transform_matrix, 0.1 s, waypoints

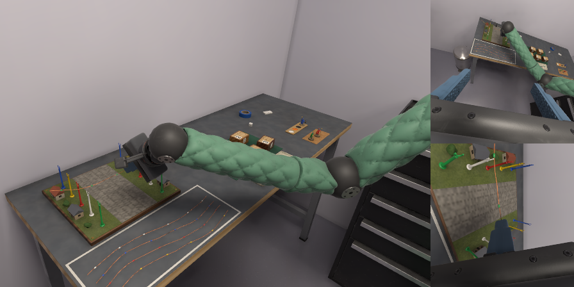R 945 -529 133, 43 -60 -68, 48 -48 73, 0. L 655 90 511, 28 -75 -60, -87 -46 16, 110. Camera 931 164 599, -27 -83 -49, -96 27 8
right matrix: 0.763 0.484 0.430 0.945 0.641 -0.480 -0.598 -0.529 -0.083 0.732 -0.677 0.133; gripper: 0.000
left matrix: 0.396 -0.874 0.281 0.655 -0.476 -0.457 -0.752 0.090 0.785 0.164 -0.597 0.511; gripper: 0.110

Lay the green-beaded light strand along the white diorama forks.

right matrix: 0.751 0.492 0.441 0.961 0.655 -0.468 -0.593 -0.540 -0.085 0.734 -0.674 0.125
left matrix: 0.395 -0.874 0.281 0.656 -0.476 -0.457 -0.752 0.090 0.786 0.163 -0.597 0.511
